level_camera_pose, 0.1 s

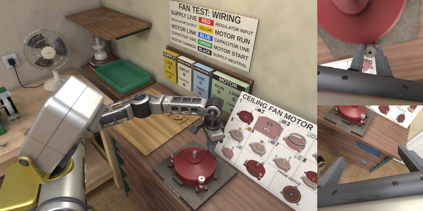R -60 569 248, 53 59 61, 85 -42 -33, 110. L 167 745 681, 0 100 0, -19 0 98, 23. Base. Camera 831, -4 60 80, 100 7 0
R485642312553559561585458467110 L542686420500600500481500598023 B500500500

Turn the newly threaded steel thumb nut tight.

L542686420500600500510500600000
